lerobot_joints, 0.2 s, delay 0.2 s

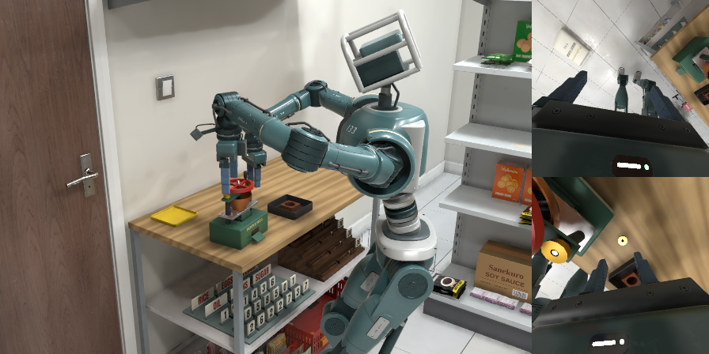R joints 101 56 -114 104 -87 75 14, 449 -280 153, -1 0 -100, 54 -84 0, 47. L joints 122 50 -104 100 112 -97 50, 442 238 354, 0 0 -100, 0 -100 0, 110. Torso joints 414. Base. Camera 184 1636 904, 11 -93 -35, -99 -11 0
{"right_j1.pos": 101.4, "right_j2.pos": 56.0, "right_j3.pos": -113.6, "right_j4.pos": 104.2, "right_j5.pos": -87.0, "right_j6.pos": 75.2, "right_j7.pos": 13.9, "right_grip.pos": 43, "left_j1.pos": 121.8, "left_j2.pos": 49.6, "left_j3.pos": -103.8, "left_j4.pos": 100.5, "left_j5.pos": 111.9, "left_j6.pos": -97.0, "left_j7.pos": 49.8, "left_grip.pos": 100, "t1.pos": 413.6, "forward.pos": 0.0, "left.pos": 0.0, "turn_left.pos": 0.0}

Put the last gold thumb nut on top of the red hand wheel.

{"right_j1.pos": 91.1, "right_j2.pos": 52.6, "right_j3.pos": -119.6, "right_j4.pos": 98.7, "right_j5.pos": -93.9, "right_j6.pos": 61.9, "right_j7.pos": 10.7, "right_grip.pos": 43, "left_j1.pos": 121.9, "left_j2.pos": 49.5, "left_j3.pos": -103.8, "left_j4.pos": 100.5, "left_j5.pos": 111.9, "left_j6.pos": -97.1, "left_j7.pos": 49.8, "left_grip.pos": 100, "t1.pos": 412.7, "forward.pos": 0.0, "left.pos": -0.1, "turn_left.pos": 0.0}
